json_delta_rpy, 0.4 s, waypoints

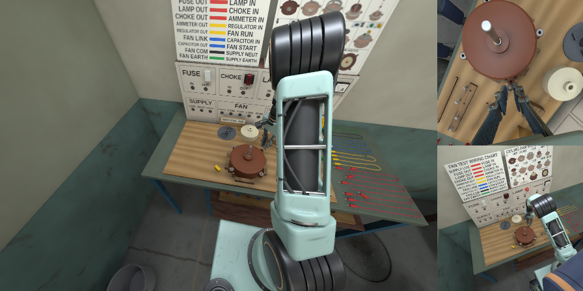R 520 -1 121, -1 -1 -100, 71 71 -1, 16. Base. Camera -5 150 722, 61 12 -78, 19 -98 0

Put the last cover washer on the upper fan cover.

{"arm": {"position": {"x": 3.0, "y": 3.5, "z": -2.8}, "rotation": {"roll": 0.2, "pitch": 0.0, "yaw": 0.3}, "grip": 0.09}, "base": {"forward": -0.1, "left": 0.2, "turn_left": 0.0}}
